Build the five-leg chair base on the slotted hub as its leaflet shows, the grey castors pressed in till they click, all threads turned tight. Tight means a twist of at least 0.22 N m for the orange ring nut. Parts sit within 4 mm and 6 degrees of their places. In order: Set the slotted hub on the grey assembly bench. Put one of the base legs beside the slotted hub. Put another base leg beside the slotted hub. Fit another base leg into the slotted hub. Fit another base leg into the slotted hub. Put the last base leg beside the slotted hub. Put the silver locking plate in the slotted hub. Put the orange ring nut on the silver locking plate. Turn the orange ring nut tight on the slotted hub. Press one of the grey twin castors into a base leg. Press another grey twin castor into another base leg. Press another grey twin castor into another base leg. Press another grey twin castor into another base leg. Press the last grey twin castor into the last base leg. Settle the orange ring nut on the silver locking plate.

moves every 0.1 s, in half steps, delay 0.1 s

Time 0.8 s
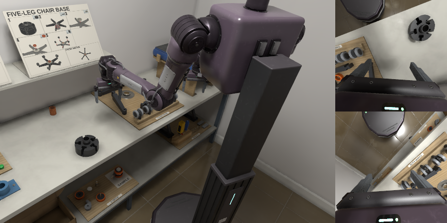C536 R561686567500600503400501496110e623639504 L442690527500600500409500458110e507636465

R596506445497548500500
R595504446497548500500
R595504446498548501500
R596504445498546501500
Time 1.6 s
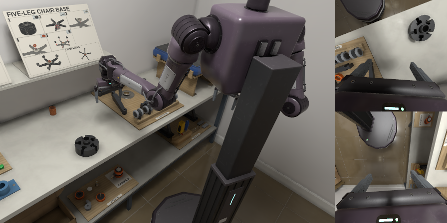C536 R602688543500600500423500564110e649631470 L442690527500600500409500458110e507636465

R549504472500524500500
R532502482500516500500
R517500489
R508500497499502498500
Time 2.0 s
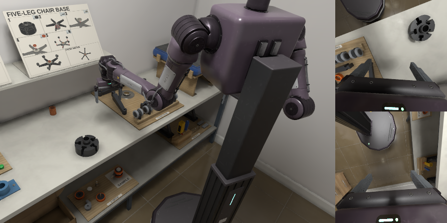C536 R612688537499600500435499576110e646625457 L442690527500600500409500458110e507636465

hold
R502500499500500500500
hold
hold
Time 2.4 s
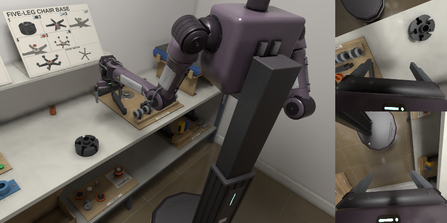C536 R612689537500600500436500577110e646624457 L442690527500600500409500458110e507636465

R502500499 L502498499
hold
L504496499
hold
hold
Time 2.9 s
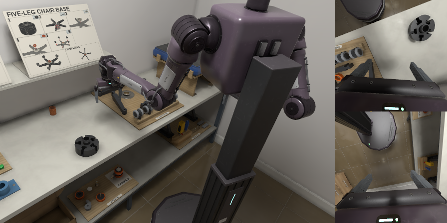C536 R612689537500600500436500576110e646624457 L442690527500600500409500458110e507636465

hold
hold
B505498496
B513496488
B522493480
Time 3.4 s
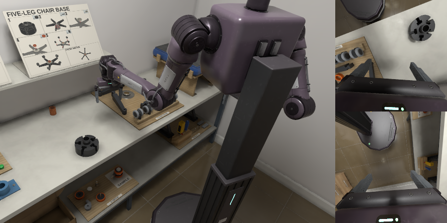C536 R612688538500600500436500577110e646624457 L442690528500600500409500458110e507636466

B530490474
B537488469
B543486463
B547484459
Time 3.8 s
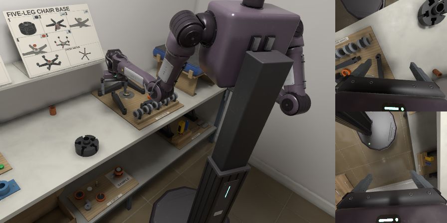C536 R617688548500600500442500581110e644625466 L447690552500600500406500465110e507636485

B550483456
B551482455
B551482455
B550483456
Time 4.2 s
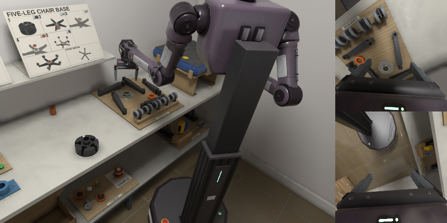C536 R627689566500600500453500588110e643625480 L459690593500600500402500478110e509636518

B547484458
B543485462
B537487467
B531490473
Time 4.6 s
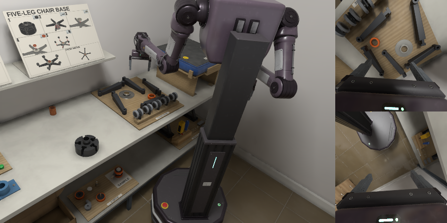C536 R639689582500600500465500594110e644624494 L476690630500600500400500491110e516637549

B524492479
B515495486
B506498494
hold
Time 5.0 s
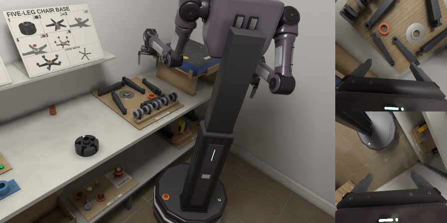C536 R646689589500600500472500596110e645624501 L487690648500600500400500498110e522637564

hold
hold
L501500503
hold
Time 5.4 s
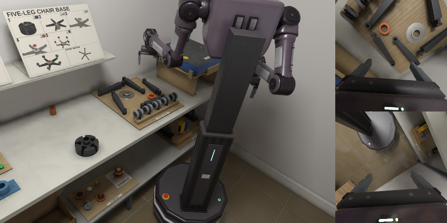C536 R646688588500600500472500596110e645624501 L486690647500600500400500498110e522637565

hold
hold
hold
hold
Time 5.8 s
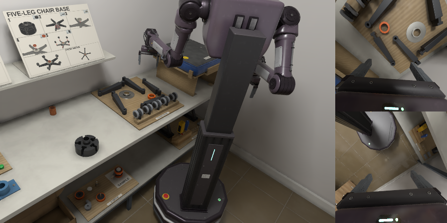C536 R646689589500600500472500596110e645625501 L487690648500600500400500498110e521636565

R501506498e503508504 L501504498e498506504
R502518501e503522504 L502516501e498518504
R502532501e501536503 L500530500e499532502
R501544498e496542503 L501544498e497540501
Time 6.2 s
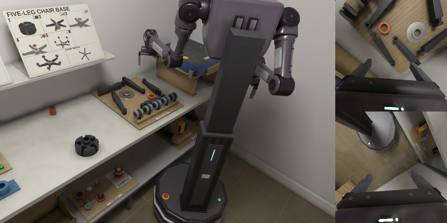C536 R646691589500600500472500596110e645626502 L487692648500600500400500498110e521638565

R501552498e490544502 L501552498e497542501
R501546498e495544502 L501546498e497542501
R500542496e501544503 L501540498e499542502
R502542496e501542503 L501540498e499540502
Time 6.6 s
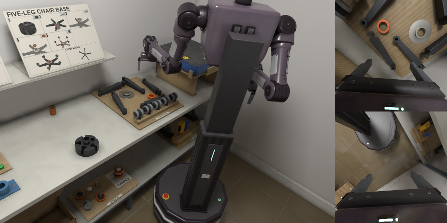C536 R646701589500600500472500596110e643636502 L487703648500600500400500498110e521647565

R501540498e504542502 L501538498e499540502
R501540498e504542502 L501538498e499540502
R501538498e504542502 L501536498e499540502
R501536498e504542502 L501534498e499540502
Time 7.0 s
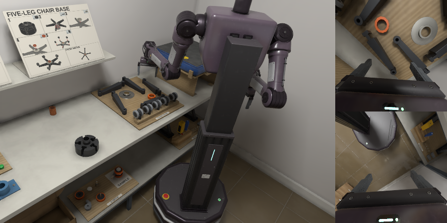C536 R646711589500600500472500596110e644645502 L487712648500600500400500498110e521657565

R501528498e511540501 L501528498e501540503
R501516498e513528500 L501514498e501526503
hold
hold
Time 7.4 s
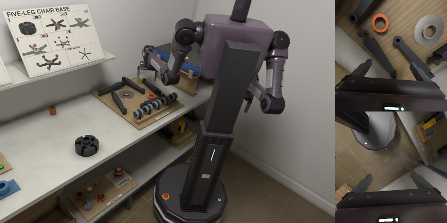C536 R646717589500600500472500596110e645653502 L486718648500600500400500498110e521665565

hold
R501500498
L501500498500500500460
L497500489502500501460
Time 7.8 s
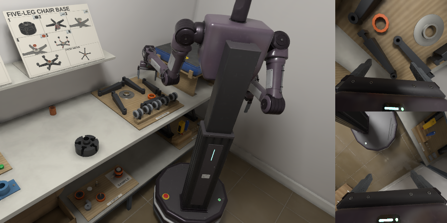C536 R646717589500600500472500596110e645653502 L486718648500600500400500498110e521665565

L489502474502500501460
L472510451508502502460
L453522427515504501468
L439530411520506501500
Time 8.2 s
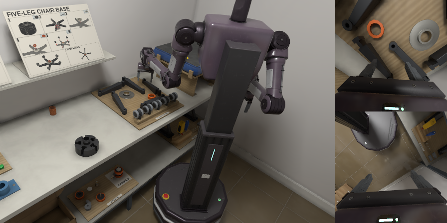C536 R646717589500600500472500596110e645653502 L482720641499600504400499499073e523666560

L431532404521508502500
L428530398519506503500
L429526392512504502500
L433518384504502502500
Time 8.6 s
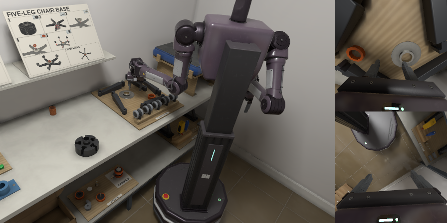C536 R646717589500600500472500596110e645653502 L466727619498598519400498504062e532668549

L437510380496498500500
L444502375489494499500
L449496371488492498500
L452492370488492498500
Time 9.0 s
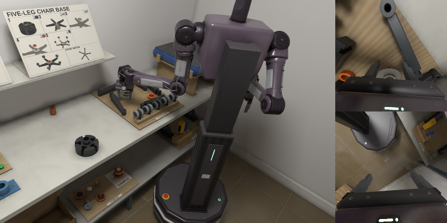C536 R646717589500600500472500596110e645653502 L453729592499599515400498502062e534668550

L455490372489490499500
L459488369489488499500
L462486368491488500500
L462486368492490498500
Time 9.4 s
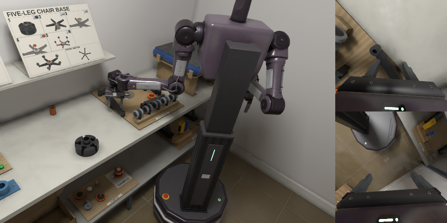C536 R646717589500600500472500596110e645653502 L443727563499600508400500494062e530668550

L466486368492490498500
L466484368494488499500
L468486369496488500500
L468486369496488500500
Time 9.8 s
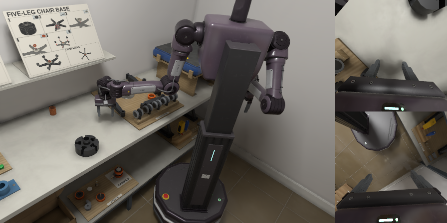C536 R646717589500600500472500596110e645653502 L435724534500600503401501486062e521667548

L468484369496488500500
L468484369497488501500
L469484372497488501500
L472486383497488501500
